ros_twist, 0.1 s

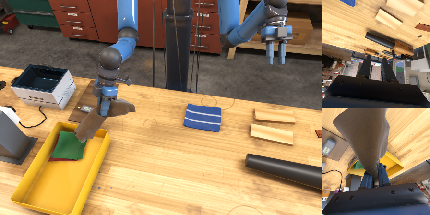R 674 -217 1091, 41 -23 -88, 65 76 10, 16. L 462 423 1224, 70 12 -71, -17 98 0, 30. Camera 1181 131 1799, -61 -13 -78, -16 99 -4

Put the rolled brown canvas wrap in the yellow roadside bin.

right_twist: {linear: {x: 0.055, y: -0.060, z: 0.004}, angular: {x: -0.11, y: 0.05, z: 0.35}}
right_gripper: {position: 0.009}
left_twist: {linear: {x: 0.000, y: 0.000, z: 0.000}, angular: {x: 0.00, y: 0.00, z: 0.00}}
left_gripper: {position: 0.030}
